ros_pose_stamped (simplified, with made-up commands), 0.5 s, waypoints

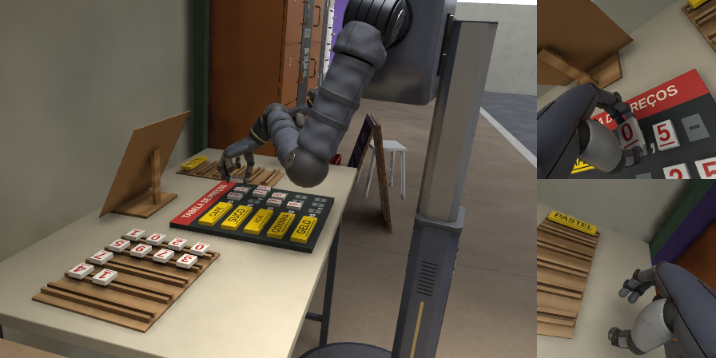R 460 -298 979, 12 21 -97, 99 -9 10, 43, tips 15 18 125, 24 75 126, 6 76 125, -10 40 66, -22 39 59. L 452 86 924, 0 1 -100, -93 -37 0, 34, tips 15 -21 124, 24 -69 125, 7 -70 125, -10 -43 56, -22 -41 51. Base. Camera -164 1169 1344, 40 -86 -32, -89 -44 6
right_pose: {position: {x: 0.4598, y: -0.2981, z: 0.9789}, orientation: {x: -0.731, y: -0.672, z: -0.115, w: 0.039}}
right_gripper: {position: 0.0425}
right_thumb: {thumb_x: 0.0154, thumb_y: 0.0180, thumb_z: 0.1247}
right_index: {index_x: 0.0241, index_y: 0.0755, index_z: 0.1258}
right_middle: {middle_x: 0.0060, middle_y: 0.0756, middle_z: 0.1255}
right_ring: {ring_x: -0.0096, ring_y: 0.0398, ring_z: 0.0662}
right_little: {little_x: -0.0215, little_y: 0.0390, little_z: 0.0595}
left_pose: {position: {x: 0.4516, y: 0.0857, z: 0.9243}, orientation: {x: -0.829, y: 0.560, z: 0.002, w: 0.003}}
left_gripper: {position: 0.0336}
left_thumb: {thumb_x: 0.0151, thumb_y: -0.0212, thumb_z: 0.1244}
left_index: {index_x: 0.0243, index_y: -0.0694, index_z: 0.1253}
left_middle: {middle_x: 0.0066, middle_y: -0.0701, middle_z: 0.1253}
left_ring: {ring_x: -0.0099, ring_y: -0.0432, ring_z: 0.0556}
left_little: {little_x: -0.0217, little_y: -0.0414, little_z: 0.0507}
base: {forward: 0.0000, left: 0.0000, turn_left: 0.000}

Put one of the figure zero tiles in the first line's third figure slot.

right_pose: {position: {x: 0.4594, y: -0.2981, z: 0.9791}, orientation: {x: -0.729, y: -0.674, z: -0.113, w: 0.041}}
right_gripper: {position: 0.0427}
right_thumb: {thumb_x: 0.0153, thumb_y: 0.0180, thumb_z: 0.1246}
right_index: {index_x: 0.0240, index_y: 0.0747, index_z: 0.1258}
right_middle: {middle_x: 0.0060, middle_y: 0.0758, middle_z: 0.1254}
right_ring: {ring_x: -0.0096, ring_y: 0.0399, ring_z: 0.0663}
right_little: {little_x: -0.0214, little_y: 0.0390, little_z: 0.0595}
left_pose: {position: {x: 0.4619, y: 0.0116, z: 0.9007}, orientation: {x: -0.767, y: 0.642, z: -0.001, w: 0.002}}
left_gripper: {position: 0.0189}
left_thumb: {thumb_x: 0.0159, thumb_y: -0.0329, thumb_z: 0.1224}
left_index: {index_x: 0.0231, index_y: -0.0637, index_z: 0.1243}
left_middle: {middle_x: 0.0061, middle_y: -0.0645, middle_z: 0.1232}
left_ring: {ring_x: -0.0102, ring_y: -0.0426, ring_z: 0.0556}
left_little: {little_x: -0.0212, little_y: -0.0410, little_z: 0.0515}
base: {forward: -0.0001, left: 0.0000, turn_left: 0.000}
